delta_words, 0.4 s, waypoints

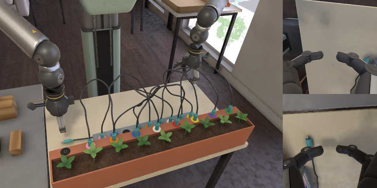R -264 667 585, -2 100 0, -37 0 93, 23, tips 0 -22 129, 23 102 129, 0 19 130, -23 101 131. L 268 626 875, 0 100 1, 36 1 -93, 24, tips 0 22 129, 23 -102 129, 0 -20 130, -23 -102 129. Base. Camera 711, 4 64 77, 100 -7 0

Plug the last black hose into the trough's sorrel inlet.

R right 21 down 26 near 49 cw 2t500500500i500500500m500500500r500503497 L right 0 open 1t500500500i500500500m500500500r500500500 B500500500
